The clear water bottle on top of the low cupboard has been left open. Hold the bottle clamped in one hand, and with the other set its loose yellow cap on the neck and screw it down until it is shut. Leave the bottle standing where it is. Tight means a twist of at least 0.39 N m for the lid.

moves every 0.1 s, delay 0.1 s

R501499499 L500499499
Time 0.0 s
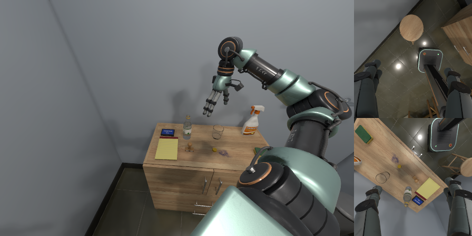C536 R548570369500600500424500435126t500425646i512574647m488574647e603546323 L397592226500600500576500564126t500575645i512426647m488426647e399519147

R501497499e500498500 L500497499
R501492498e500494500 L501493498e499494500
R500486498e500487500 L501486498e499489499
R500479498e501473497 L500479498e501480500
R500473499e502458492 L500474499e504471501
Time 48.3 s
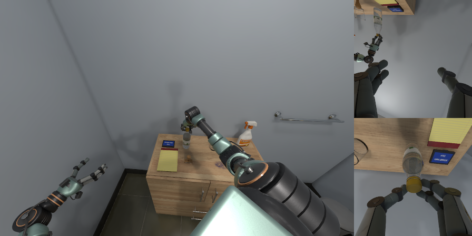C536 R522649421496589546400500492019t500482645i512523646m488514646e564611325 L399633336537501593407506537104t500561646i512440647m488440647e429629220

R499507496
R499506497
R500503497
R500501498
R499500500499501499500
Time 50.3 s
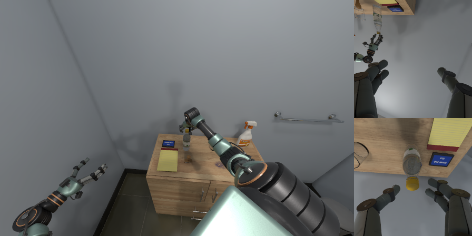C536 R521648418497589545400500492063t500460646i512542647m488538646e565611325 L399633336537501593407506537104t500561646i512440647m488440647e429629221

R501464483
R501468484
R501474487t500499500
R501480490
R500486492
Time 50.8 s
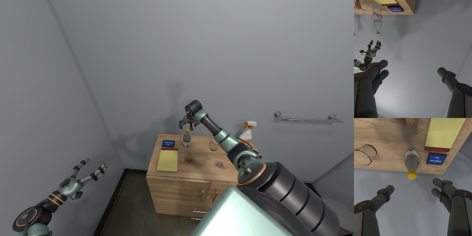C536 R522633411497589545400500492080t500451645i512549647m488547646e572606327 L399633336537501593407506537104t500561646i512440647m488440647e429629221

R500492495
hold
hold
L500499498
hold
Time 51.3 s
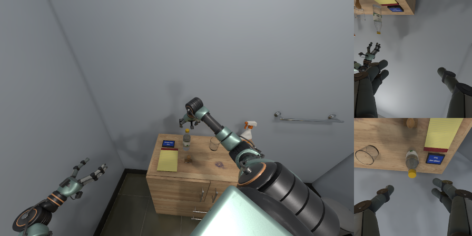C536 R522629409497589545400500492080t500451645i512549647m488547646e574605327 L399633336537501593407506537104t500561646i512440647m488440647e429629221

hold
R499498498
hold
hold
hold
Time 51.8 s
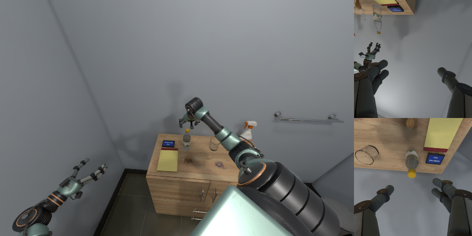C536 R522629409497589545400500492080t500451645i512549647m488547646e573605327 L399633336537501593407506537104t500561646i512440647m488440647e429629221

R500499499
hold
hold
R500498498
hold
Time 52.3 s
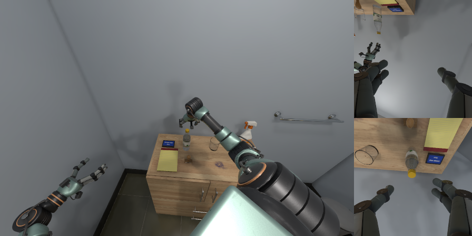C536 R522629410497589545400500492080t500451645i512549647m488547646e573605327 L399633336537501593407506537104t500561646i512440647m488440647e429629221

hold
hold
hold
hold
hold
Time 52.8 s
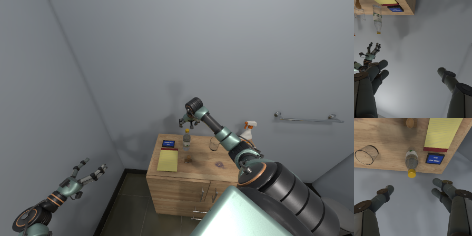C536 R522629409497589545400500492080t500451645i512549647m488547646e573605327 L399633336537501593407506537104t500561646i512440647m488440647e429629221

done
